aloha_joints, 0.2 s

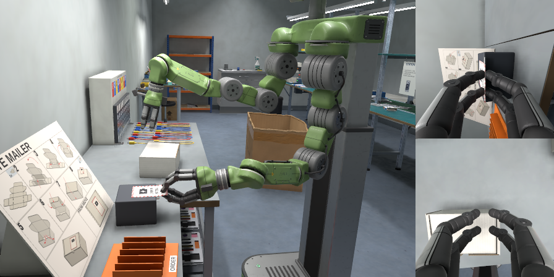R joints -8 26 70 20 131 128 -120, 662 -129 160, 22 -3 -98, -15 -99 0, 14, tips 18 -15 147, 18 15 147, -18 15 146, -18 -15 147. L joints 32 -19 35 87 75 -55 -45, 605 340 79, 97 -14 -21, -20 3 -98, 0, tips 19 7 146, 18 -6 146, -18 -6 147, -18 6 146. Torso joints 626. Base. Camera 638 1260 478, -16 -95 -26, -99 16 3
[0.563, -0.334, 0.606, 1.520, 1.305, -0.954, -0.793, 0.00, 0.019, 0.007, 0.146, 0.018, -0.006, 0.146, -0.018, -0.006, 0.147, -0.018, 0.006, 0.146, -0.142, 0.450, 1.214, 0.340, 2.281, 2.238, -2.099, 0.11, 0.018, -0.015, 0.147, 0.018, 0.015, 0.147, -0.018, 0.015, 0.146, -0.018, -0.015, 0.147, 0.626, 0.000, 0.000, 0.000]

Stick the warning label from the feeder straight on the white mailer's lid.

[0.570, -0.373, 0.682, 1.561, 1.233, -1.040, -0.649, 0.00, 0.019, -0.003, 0.142, 0.018, 0.009, 0.139, -0.018, 0.012, 0.138, -0.018, -0.008, 0.139, -0.142, 0.444, 1.221, 0.342, 2.279, 2.241, -2.101, 0.11, 0.018, -0.015, 0.146, 0.018, 0.015, 0.146, -0.018, 0.015, 0.146, -0.018, -0.015, 0.146, 0.626, 0.000, 0.000, 0.000]
